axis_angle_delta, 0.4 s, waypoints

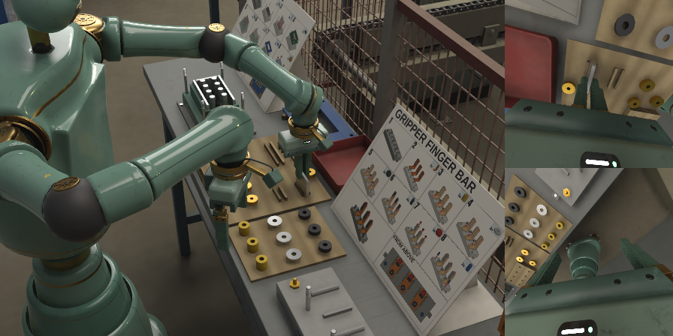R 472 -246 219, -1 -1 -100, -17 -98 1, 110. L 594 123 54, 1 0 -100, -91 -42 -1, 7. Base. Camera 607 -1144 1041, -8 79 -61, 100 9 -2

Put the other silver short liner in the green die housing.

right position: 0.0 0.0 0.0; rotation: -0.07 -0.03 1.00 0.7
left position: -1.0 0.6 5.2; rotation: -0.85 -0.47 -0.26 0.1; gripper: 0.0
base: 0.0 0.0 0.0
